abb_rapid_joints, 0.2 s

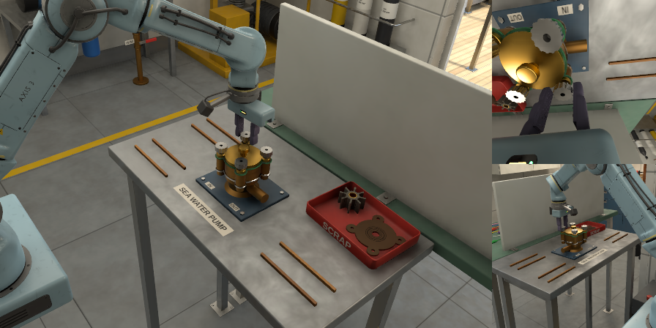R joints -1 35 -19 83 -9 75 -47, 615 -109 118, 0 0 -100, -10 99 0, 34. Torso joints 479. Base. Camera 31 -811 717, 52 61 -60, 78 -63 4
MoveAbsJ [-0.9,35.5,-19.1,82.8,-9.2,75.3,-47.3], vmax, fine, tool0;
g_MoveTo 33.8;
Set_torso [478.7];
Set_base [0.0,0.0,0.0];

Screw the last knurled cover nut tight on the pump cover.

MoveAbsJ [3.4,33.8,-12.3,84.7,-13.1,73.4,-71.0], vmax, fine, tool0;
Set_base [0.1,0.0,0.0];
